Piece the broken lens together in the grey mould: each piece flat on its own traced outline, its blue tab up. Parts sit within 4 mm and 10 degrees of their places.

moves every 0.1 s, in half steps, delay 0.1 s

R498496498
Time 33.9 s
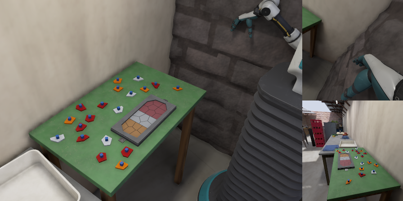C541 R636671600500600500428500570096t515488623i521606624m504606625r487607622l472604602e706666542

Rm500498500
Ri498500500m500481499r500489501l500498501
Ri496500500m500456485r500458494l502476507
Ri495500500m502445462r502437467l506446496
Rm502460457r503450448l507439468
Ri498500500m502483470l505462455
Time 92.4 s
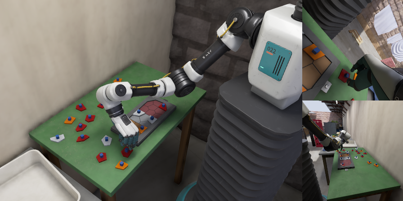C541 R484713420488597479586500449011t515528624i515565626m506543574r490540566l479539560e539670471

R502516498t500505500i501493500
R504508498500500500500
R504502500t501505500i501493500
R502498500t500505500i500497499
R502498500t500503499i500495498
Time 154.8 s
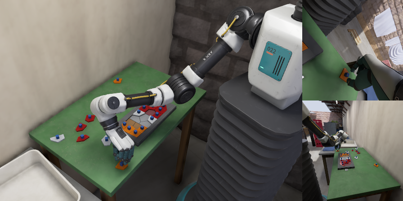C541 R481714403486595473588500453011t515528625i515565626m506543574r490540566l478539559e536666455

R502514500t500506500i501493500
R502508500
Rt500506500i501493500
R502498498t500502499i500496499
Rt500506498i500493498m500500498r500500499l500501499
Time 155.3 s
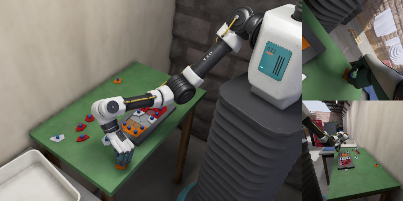C541 R480718403486595473588500453003t515533625i516559626m506543574r490540566l478539559e536666455

Rt501508497i501492497m500500497r500500497l501500497
Rm500500497l501501497
R504494500m500500497r500500497
R504482500m500500497r500500497l501501498
R504466502502502500500m500500497l500500498
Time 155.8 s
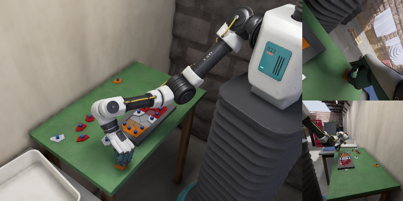C541 R481717403486595473588500453001t515534624i516557625m506544570r490540562l479540556e537666455

R505450512500512500500m500500497r500500497l500500498
R508444523500522500500
R513452535500532500500m500500497r500501498l500501498
R515466539500538500500
R515482541500540498500
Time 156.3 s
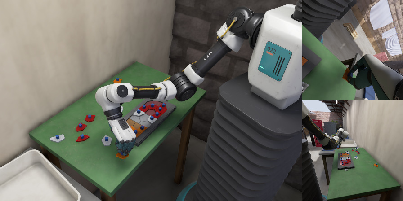C541 R482706409481595476578500437001t515534624i516557625m506544566r490541559l479540553e539670464

R515492537498540498500t500507499m500501499r500501499
R515498537498540500500
R515498539500540500500
R513498539500540500500
R513498539498540500500
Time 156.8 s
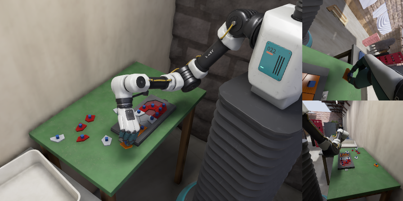C541 R485705420474595484550499413002t515534625i516557625m506545565r490542558l478541552e547674485

R513498539498540500500
R513496539500540500500
R513498539500540500500
R513498539500540500500
R513498537500540502500
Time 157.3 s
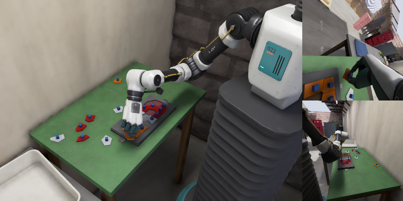C541 R487705431470595494515498401002t515534625i516557625m506545565r490542558l478541552e556672503

R511498537500540502500
R511498537500540500500
R511498537500540500500
R511498539500540500500
R511498537500540500500
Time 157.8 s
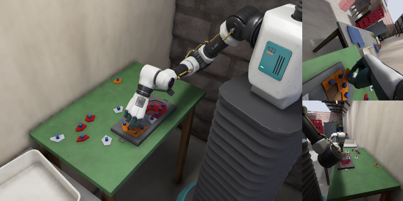C541 R490705442470595505478498402002t515534625i516557625m506545565r490542558l478541552e565669516

R511498537500540500500
R509500537500538500500
R507502533502534500500
R508504527502530500500
R507512517500522500500
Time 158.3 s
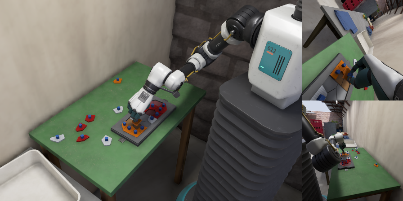C541 R493705452473595514447498415002t515534625i516557625m506545565r490542558l478541552e572666523

R503518510500514500500
R502520504
R500520498
R500518498
R500512496
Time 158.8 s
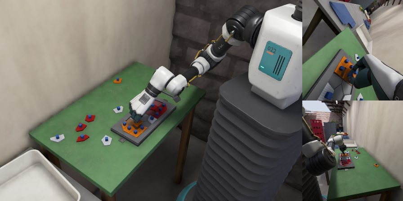C541 R493710455475595517440498420002t515534625i516557625m506545565r490542558l478541552e577669521

hold
R500500498
hold
Rt502508497
hold
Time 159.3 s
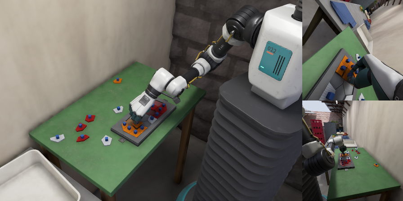C541 R493712455474595516440498420002t515534625i516557625m506545565r490542558l478541552e578670520

hold
R498498496
R497498494
hold
Rt500507498
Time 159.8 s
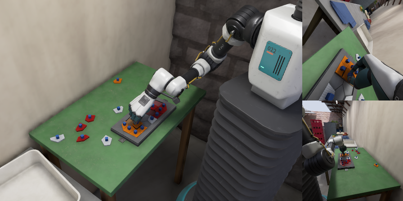C541 R493712455474595517440498420002t516535624i516558625m506545565r490542558l478541552e578670519

hold
hold
R500502498502500502500
R502504496504498504500
R502506496
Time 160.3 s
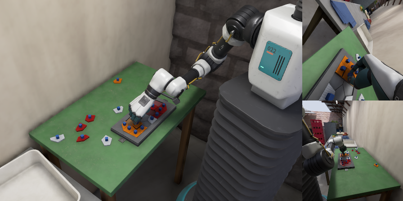C541 R493712455474595517440498420002t515535624i516558625m506545565r490542558l478541552e579671518

R500506496
R498506496
R499502494
R500500494
R500500494
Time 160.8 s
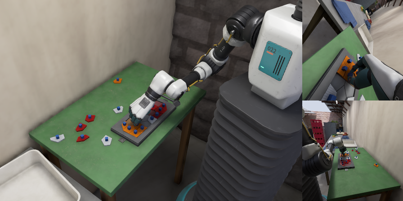C541 R493714454472595518441498419002t515535624i516558625m506545565r490542558l478541552e580672516

hold
hold
hold
R500500498t500503499i500496499
Rt500499500i500499500
Rt500498500i500502500
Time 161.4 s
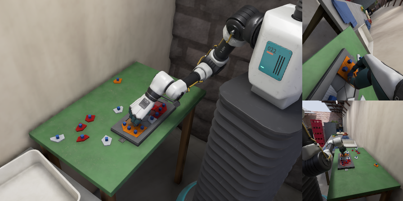C541 R493714454472594518441498419002t515534624i516558625m506545565r490542558l478541552e581673515

R500496498t500496500i500504500
R500486498t500495500i499507500m500500502r500500502l500500502
R498474496500502500500m500498504r500499504l501498503
R491470491498508498500t500498500m500500503l500499505
R479472484496514496500m500498504r500500504l500499504
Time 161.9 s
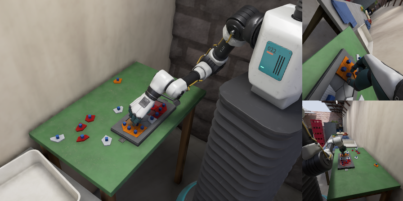C541 R493712454473595518440498420010t515529624i515564626m506544567r490541560l479540554e580672516

R466476477495522492500m500499504l500500503
R454482470493530489500m500499504r500500502
R450488468491532489500r500500502l501500502
R452494470491532491500m500501502
R454498472491532491500r500499501l500500501
